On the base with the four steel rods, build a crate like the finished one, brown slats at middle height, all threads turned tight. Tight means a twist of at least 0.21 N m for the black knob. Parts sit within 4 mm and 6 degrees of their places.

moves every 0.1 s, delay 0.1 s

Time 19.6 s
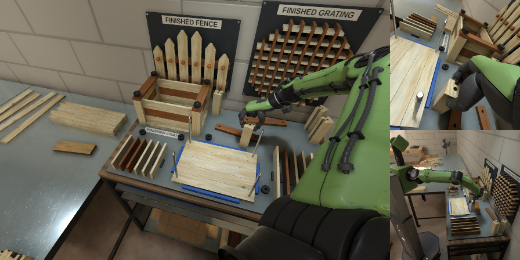C547 R558643385493599488414500551033t515522624i524570625m507571625r490540561e587550325 E465547

hold
Rt502513497r500501497
R500498500
R500496501499500501500
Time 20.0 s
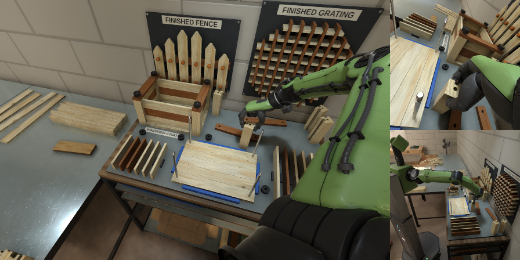C547 R558643385493599488414500551033t515522624i524570625m507571625r490541558e587550325 E465547

R501493502498500501500r500501498
R501491503498500501500
R501490502498500501500
R501490502498500501500
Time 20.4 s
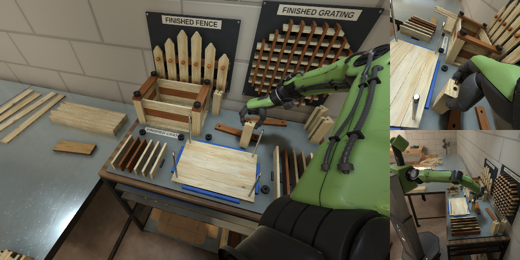C547 R558640386492599486414500551033t515522624i524570625m507571625r490542556e587550326 E465547

R500492502498500501500
R500496501
hold
hold
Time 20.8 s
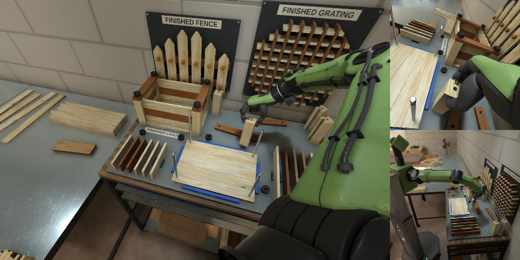C547 R559638387491598483414500551033t515522624i524570625m507571625r490542556e586549326 E465547

R500497500
R500491500e500491500
R499482500e500483500
R499476499e500478500
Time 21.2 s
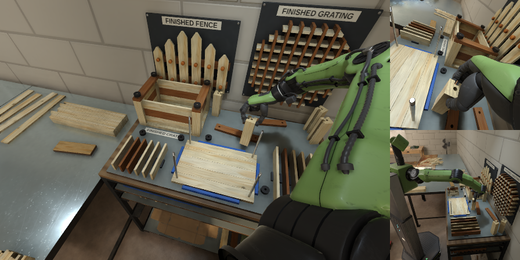C547 R559637387490598483414500551033t515522624i524570625m507571625r490542556e586549326 E465547

R499474498e500477500
R500477499e500478500
R500483499e501481500
hold
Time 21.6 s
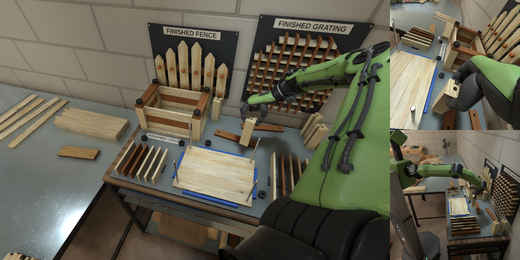C547 R559637387490598483414500551033t515522624i524570625m507571625r490542556e586549326 E465547

hold
hold
hold
hold
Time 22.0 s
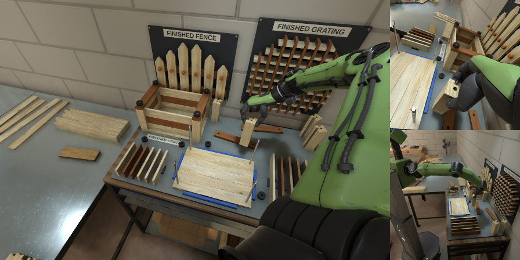C547 R559638386490598483414500551033t515522624i524570625m507571625r490542556e586549326 E465547

hold
B500500493
B500500479
B500500463
R502500499 B500500450
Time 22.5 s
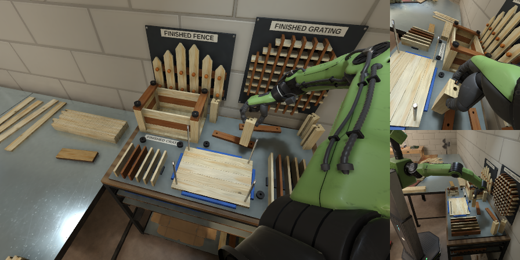C547 R559638386491598483414501551033t515522624i524570625m507571625r490542556e587549326 E465547

R503499499 B500500439
R502499499 B500500432
B500500428
B500500427
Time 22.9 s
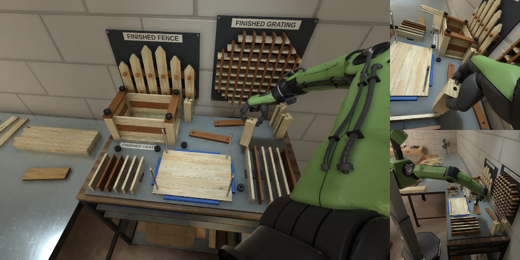C547 R559638386490598483414500551033t515522624i524570625m507571625r490542556e589549324 E465547

B500500428
B500500434
B500500443
B500500454
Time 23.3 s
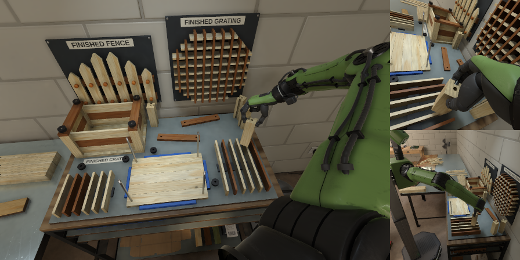C547 R559638386490598483414500551033t515522624i524570625m507571625r490542556e588549325 E465547

B500500468
B500500483
R497500500
hold
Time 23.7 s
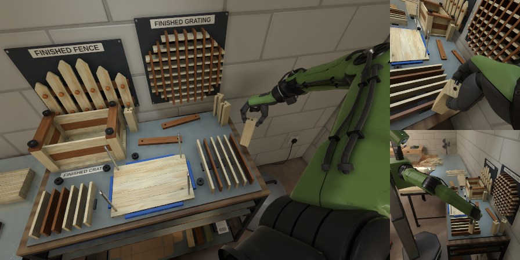C547 R559638387490598483414500551033t515522624i524570625m507571625r490542556e586549326 E465547

R498499501
hold
hold
hold
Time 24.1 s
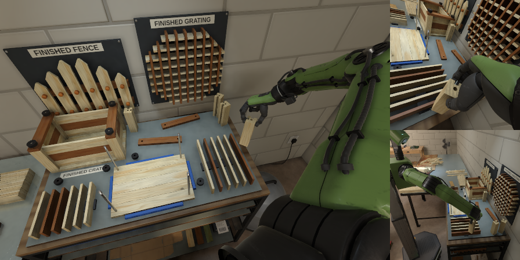C547 R559637387491598483414500551033t515522624i524570625m507571625r490542556e586549326 E465547

R491496499500498501500
R481492499500496501500
R470487497500494502500
R462483494500492503500
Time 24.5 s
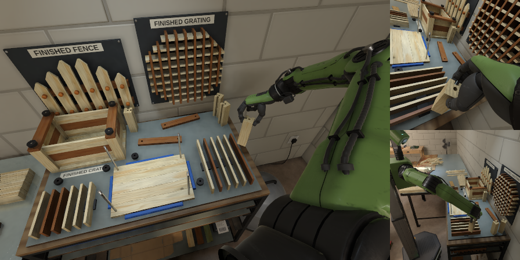C547 R553635386490598483412499548033t515522624i524570625m507571625r490542556e584546327 E465547

R455478491500490503500
R453476488500489503500
R453475485500489503500
R454474481500489503500
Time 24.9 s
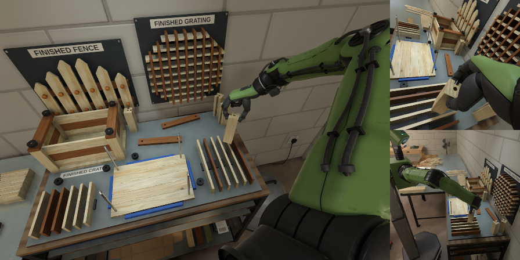C547 R534626382489598482406496534033t515522624i524570625m507571625r490542556e579538329 E465547

R455474477500488502500
R458474474500488502500
R460474471500488501500
R463474467500488501500
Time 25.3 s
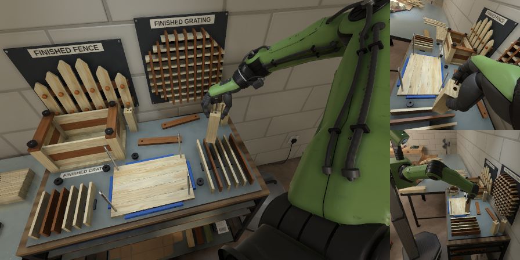C547 R518617374490597480402494520033t515522624i524570625m507571625r490542556e574531329 E465547

R466475464500488500500
R470475460500487499500
R473476457500487498500i500492499m499493499r500501500
R477478454500487497500
